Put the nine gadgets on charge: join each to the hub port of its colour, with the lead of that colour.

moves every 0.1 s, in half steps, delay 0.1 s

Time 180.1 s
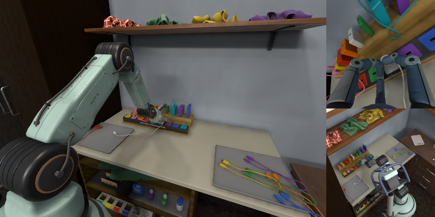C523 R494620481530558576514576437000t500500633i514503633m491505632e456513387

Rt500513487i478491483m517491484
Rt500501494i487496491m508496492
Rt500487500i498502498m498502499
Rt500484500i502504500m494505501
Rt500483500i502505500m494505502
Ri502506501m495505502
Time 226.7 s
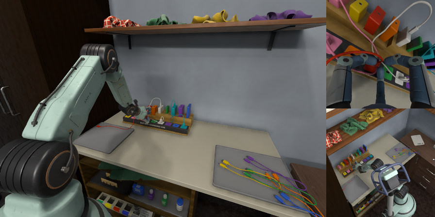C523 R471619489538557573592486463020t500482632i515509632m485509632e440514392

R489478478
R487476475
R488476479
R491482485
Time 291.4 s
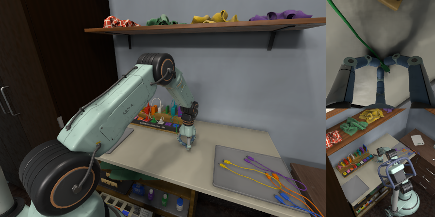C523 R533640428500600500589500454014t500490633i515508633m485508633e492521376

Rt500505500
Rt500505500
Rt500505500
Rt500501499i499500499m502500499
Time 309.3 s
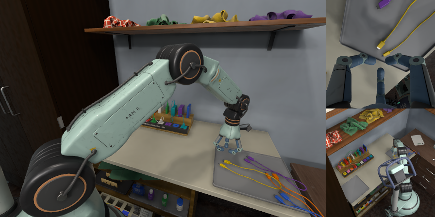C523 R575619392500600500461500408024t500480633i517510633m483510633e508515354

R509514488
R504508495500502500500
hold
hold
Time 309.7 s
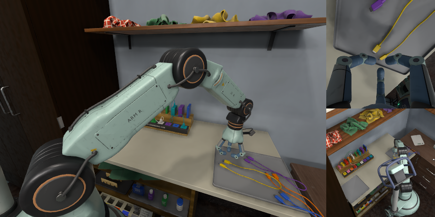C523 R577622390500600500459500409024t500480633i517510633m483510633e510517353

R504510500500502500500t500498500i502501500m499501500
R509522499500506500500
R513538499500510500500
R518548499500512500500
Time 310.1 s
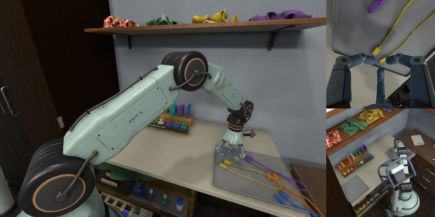C523 R578625390500600500456500410027t500479632i519511633m482511633e512519353

R518550499500512500500
R515544498499510498500
R509534499
R503524501502502499500
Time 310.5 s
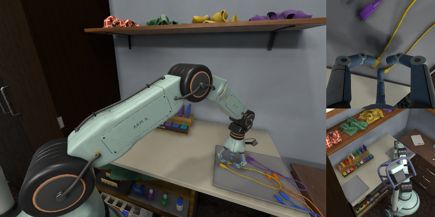C523 R581635389500600499449499414028t500478632i519511633m482511633e516527354

R500514500
R502510499
hold
R500504500
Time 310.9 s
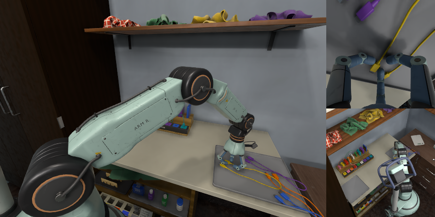C523 R582638389500600500449500414028t500478632i519511633m481511633e517530355

hold
hold
Rt500503500i497498499m502499500
Rt500506500i495497499m504497500
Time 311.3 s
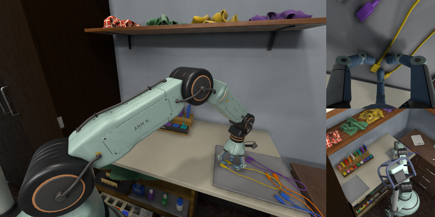C523 R582638389500600500448500414027t500478633i519511633m482511633e517530355

hold
Rt500501500i496497500m504498500
Rt500498500i496498500m500501500
Ri496498500
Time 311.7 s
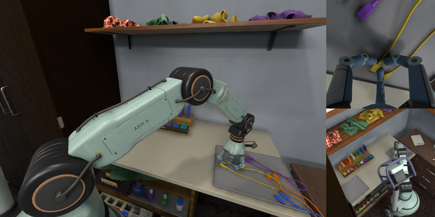C523 R582638390500600500448500414019t500482633i514508632m483509633e517530355

Ri496498500
Ri496497500
Ri496497500
Ri496497500
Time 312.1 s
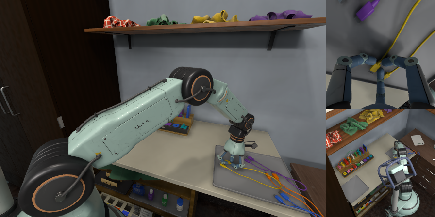C523 R582638389500600500448500414017t500481633i509505633m483509632e517530355

Ri496498500
Ri495498500
Rt500502500i498499499m501500500
Rt500505498i496498496m505498498
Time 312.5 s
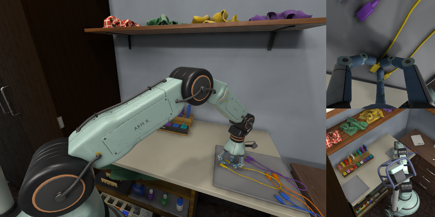C523 R582638389500600500448500414015t500480633i506503633m483509632e517530355

Rt500508496i493496493m509496495
Rt500508496i492495493m510495494
R499502498i494496495m508496496
R499500498i495496496
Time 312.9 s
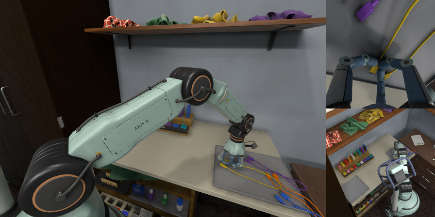C523 R582638389500600500448500414005t500485631i501502630m488508630e517530355

R500496500t500503500i498498499m502498500
R500490500
R500484500t500503499m502497499
R500476500i497497498
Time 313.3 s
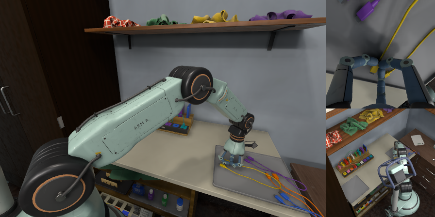C523 R582637389500600500449500414006t500485632i502503631m488509631e517529355

R500468500
R500464500
R500462500t500504498
R500468500
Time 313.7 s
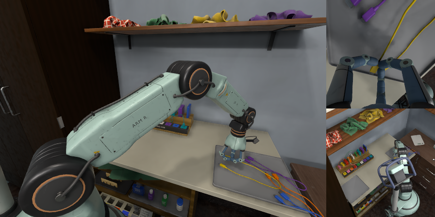C523 R582630389500600500449500414006t500485632i501502632m488508632e515525354

R500476500
R500488500
hold
hold
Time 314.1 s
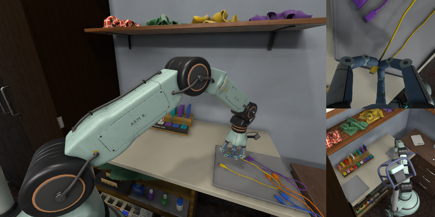C523 R582626389500600500449500414005t500485632i501502632m488508632e514523353

R502492503502500499500
R501482506503498498500
R502472511506496494500
R504462514511494491500
R505448520514490489500
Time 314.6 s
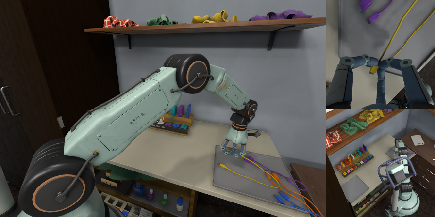C523 R582622391502600503450504414005t500485632i501502632m488508632e513520353

R506436522515490486500
R506426525517488482500
R503420528519486481500
R500418528518488480500
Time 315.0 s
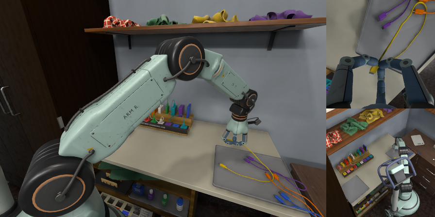C523 R584608396513598515458519411005t500485632i501502632m488508632e507510350

R497416525517488478500
R494414525517488478500
R493416523517488478500
R489416521514488477500
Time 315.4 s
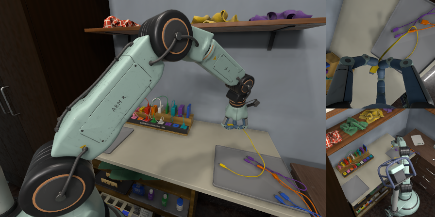C523 R583590402526592529471536411005t500485632i501502632m488508632e497498345

R486416520513490476500
R485422518512490477500
R486432515511492479500
R490442515509494483500
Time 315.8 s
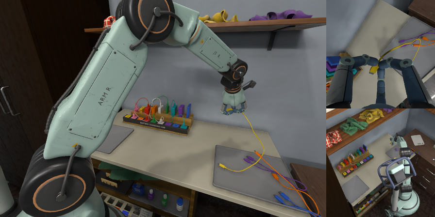C523 R581571407539583541486549414005t500485632i501502632m488508632e486489341

R493454511506494487500
R495468508504496491500
R498478504503498493500
R499490503
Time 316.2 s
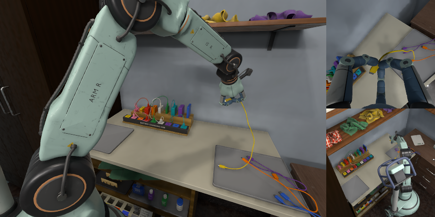C523 R579561409546576547495554416005t500485632i501502632m488508632e481485338

hold
hold
R500500500
hold
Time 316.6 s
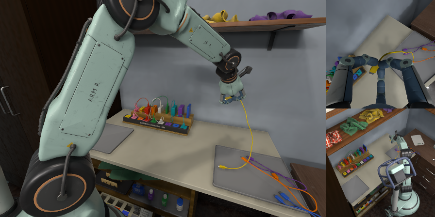C523 R579559410546575547496555417005t500485632i501502632m488508632e480485338

hold
hold
hold
R495496503501498497500
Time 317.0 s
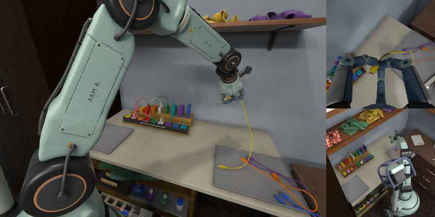C523 R579559410546575547496555417005t500485632i501502632m488508632e480484338

R490490506502498496500
R484484512503496493500
R477478516502494492500
R467474522504492491500
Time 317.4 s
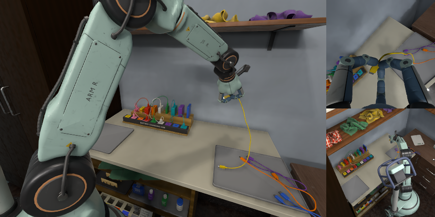C523 R577557411548573549500556417005t500485632i501502632m488508632e478483337

R457472526504490488500
R448470529503488486500
R441470531503488486500
R436476529503488486500
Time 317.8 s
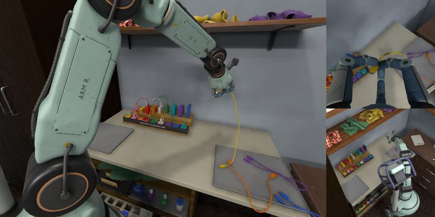C523 R568551417550567554510558419005t500485632i501502632m488508632e471480335

R433482529502486487500
R436486525501488490500
R441490522502490492500
R450494518500490493500
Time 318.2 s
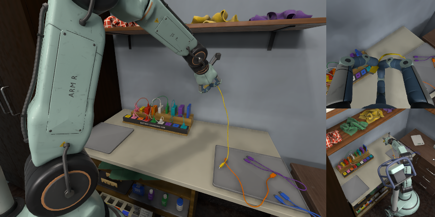C523 R554547423551561560523557422005t500485632i501502632m488508632e462477332

R462496514500492496500
R473498509501494497500
R481498507501496497500
hold
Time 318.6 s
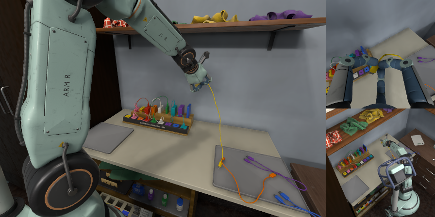C523 R545545426550559563530557423005t500485632i501502632m488508632e458476329

hold
hold
R500500500
hold
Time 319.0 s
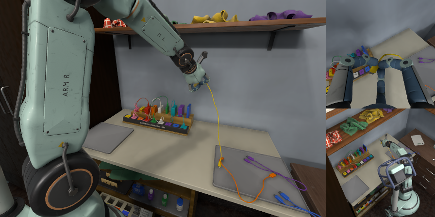C523 R544545427550558564531557424005t500485632i501502632m488508632e457475329

hold
R494500501499498498500
R486500504
R475498508500496496500
R465498512501494495500
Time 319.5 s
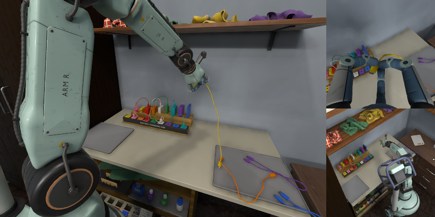C523 R543546427550559564532556424005t500485632i501502632m488508632e457475329

R452498513500492493500
R442498516499488491500
R430500519500486488500
R422502522500486488500
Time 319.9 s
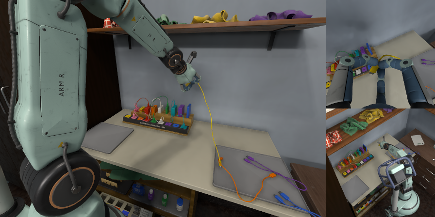C523 R533545430549556567540554426005t500485632i501502632m488508632e453474326

R418504524500484488500
R417508525500484488500
R417512525498482489500
R420514523498482489500
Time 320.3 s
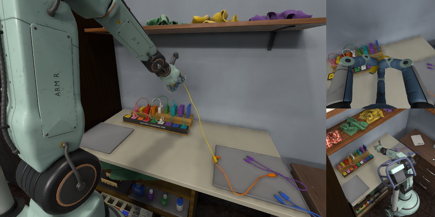C523 R515547435546551573553550431005t500485632i501502632m488508632e449473323

R425514519499484491500
R434514519499486491500
R447512516499488491500
R454512514499490494500
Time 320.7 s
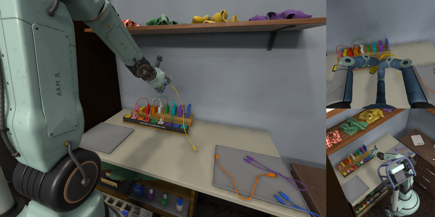C523 R499550439541548577564544438005t500485632i501502632m488508632e448473322

R467508508498492497500
R478506506499494498500
R488502503
hold
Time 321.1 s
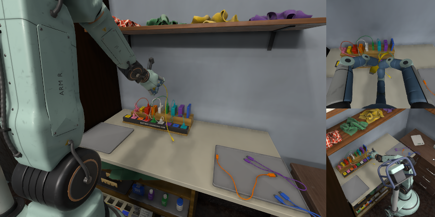C523 R491552442539547579570541441005t500485632i501502632m488508632e448473323

hold
hold
hold
hold
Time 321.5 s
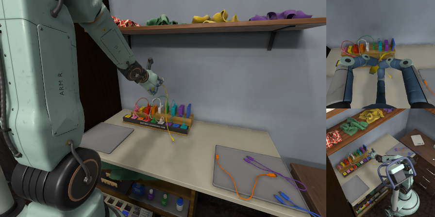C523 R491552442538548579570541441005t500485632i501502632m488508632e448473323

hold
hold
R492504502
R484510505499496498500
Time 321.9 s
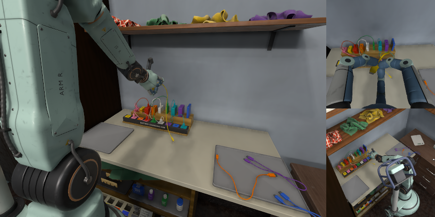C523 R491552442538548579570541441005t500485632i501502632m488508632e448473323

R473518509498494497500
R463524513497492495500
R449530517494490494500
R438536521494486494500
